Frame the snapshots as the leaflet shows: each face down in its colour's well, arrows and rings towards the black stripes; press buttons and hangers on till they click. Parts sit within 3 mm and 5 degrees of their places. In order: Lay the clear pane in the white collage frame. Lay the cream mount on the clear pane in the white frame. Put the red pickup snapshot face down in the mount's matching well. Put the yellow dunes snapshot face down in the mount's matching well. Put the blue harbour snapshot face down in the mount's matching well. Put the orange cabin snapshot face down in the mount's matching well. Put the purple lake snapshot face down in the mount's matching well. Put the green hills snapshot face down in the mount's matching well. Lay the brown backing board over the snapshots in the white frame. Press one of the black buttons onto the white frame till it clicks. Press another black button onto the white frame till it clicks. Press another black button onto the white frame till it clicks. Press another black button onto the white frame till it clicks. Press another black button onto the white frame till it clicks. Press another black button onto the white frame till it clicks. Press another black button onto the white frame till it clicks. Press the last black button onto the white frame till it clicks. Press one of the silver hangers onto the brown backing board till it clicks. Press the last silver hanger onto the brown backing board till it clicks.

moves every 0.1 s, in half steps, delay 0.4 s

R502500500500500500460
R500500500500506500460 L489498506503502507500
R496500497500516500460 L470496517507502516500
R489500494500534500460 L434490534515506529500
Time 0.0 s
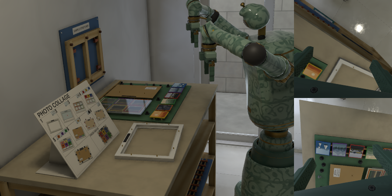C521 R563621788500600500505500400110e597591847 L567637682501600500505500400110e602596621

R483504491500554500460 L397480552522512547500
R478508488500568502468 L370464563523520563500
R476508487500574502500 L361446565521524573500
R478510488500576500500 L368426562518528577500
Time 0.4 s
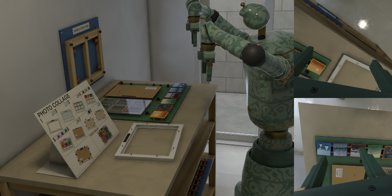C521 R562621788500600500497500400046e597592846 L562637685493600503503504400110e601597621

R478512488500576500500 L379410560513534582500
R478514486500576502500 L393398559506536585500
R478514486502576502500 L412392557500536584500
R478514488502576500500 L434388557494536584500
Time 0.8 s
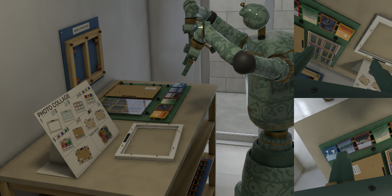C521 R557623785500600500449500414000e593593844 L535628698453585522483516403110e593605624

R478514488500578500500 L455388555488536585500
R478516488500578502500 L473392554484534583500
R478516488500576502500e475522483 L492398555480534582500
R478516488500576500500e475524483 L508410554476534581500
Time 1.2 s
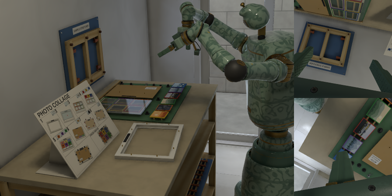C521 R552626782500600502411501455000e588595841 L514607711422546542452500412110e586614629

R478516488500576500500 L522420553474532581500
R478516486502576500500 L537434554473530580500
R478516486502576500500 L546450556469530580500
R482514488500566500500 L546468547470526570500e516446489
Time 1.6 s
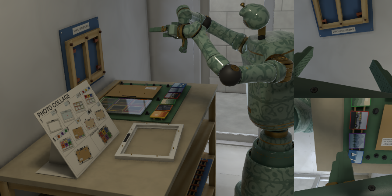C521 R547629780500600502401500511000e584599837 L509585722420505560444457429110e581620634

R485512491500552500500 L540484534475520554500e525428484
R489508494500542500500 L535492529480516543500
R491508494500540500500 L532494524482514539500
R487510491500550500500 L538502526476516550500
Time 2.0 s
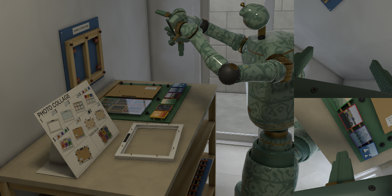C521 R542633777502600502421500562000e579602833 L516573734441480578467418454110e581619636

R482516488500564500500 L552520534466522563500
R478518486502572500500 L556542537456526569500
R476520485500576500500e487514483 L552558534454528571500
R476518487500576500500e489510484 L546572525452528568500
